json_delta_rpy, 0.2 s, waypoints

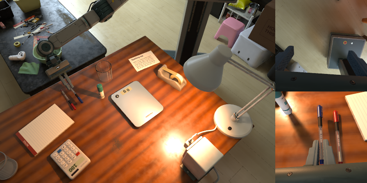R 632 -656 798, 48 54 -69, 74 -68 -1, 8. L 451 377 1079, 0 0 -100, 0 -100 0, 110. Camera 1207 -254 1641, -57 -6 -82, -12 99 0

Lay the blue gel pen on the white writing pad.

{"right": {"position": {"x": 18.1, "y": -1.3, "z": 10.3}, "rotation": {"roll": -0.7, "pitch": 0.9, "yaw": -9.4}, "grip": 0.00}, "left": {"position": {"x": -0.6, "y": 0.2, "z": 0.1}, "rotation": {"roll": -0.1, "pitch": -0.1, "yaw": 0.0}}}
